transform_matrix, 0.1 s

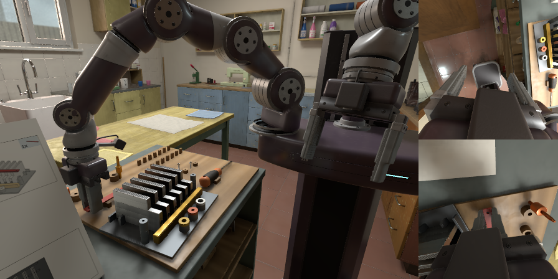R 383 -533 33, 0 1 -100, -5 -100 -1, 17. L 289 -39 214, 27 -11 -96, -40 -92 0, 94. Base. Camera 678 -71 365, -84 -43 -33, -46 89 1
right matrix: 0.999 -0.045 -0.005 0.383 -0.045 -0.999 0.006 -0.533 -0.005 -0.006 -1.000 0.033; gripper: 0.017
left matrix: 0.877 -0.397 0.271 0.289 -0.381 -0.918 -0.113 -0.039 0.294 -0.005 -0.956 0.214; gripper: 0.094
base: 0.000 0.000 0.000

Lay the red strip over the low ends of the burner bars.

right matrix: 0.999 -0.046 -0.005 0.383 -0.045 -0.999 0.006 -0.533 -0.005 -0.006 -1.000 0.062; gripper: 0.000
left matrix: 0.877 -0.397 0.272 0.289 -0.381 -0.918 -0.113 -0.039 0.294 -0.005 -0.956 0.214
